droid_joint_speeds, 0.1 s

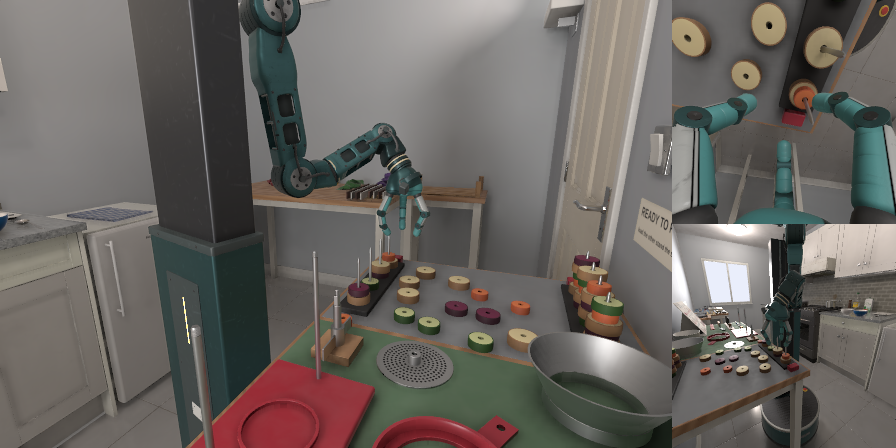R joints 22 0 115 -37 -97 -122, 346 -176 984, 0 0 -100, 1 100 0, 67, tips 0 -41 153, 36 21 153, -36 21 153. Torso joints 840. Base. Camera -469 -625 1231, 75 62 -25, 64 -77 -2

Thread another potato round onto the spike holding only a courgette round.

[0.59, -0.04, -0.32, 0.25, 0.62, -0.37, 0.56, 0.000, 0.000, 0.000, 0.000, 0.000, 0.000, 0.000, 0.000, 0.000, 0.000, 0.000, 0.000, 0.00]
